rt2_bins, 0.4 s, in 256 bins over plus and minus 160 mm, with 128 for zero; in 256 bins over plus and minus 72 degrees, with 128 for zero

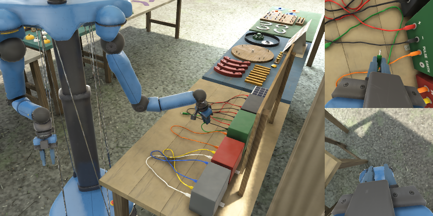R 310 -138 117, 40 0 -91, -1 -100 0, 30. L 142 729 87, -14 37 -92, 93 36 0, 13. Base. Camera 1329 99 1079, -79 23 -57, 26 96 4

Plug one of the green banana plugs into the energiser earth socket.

0 128 128 128 128 128 128 174 163 136 129 127 128 74 255 128 128 128
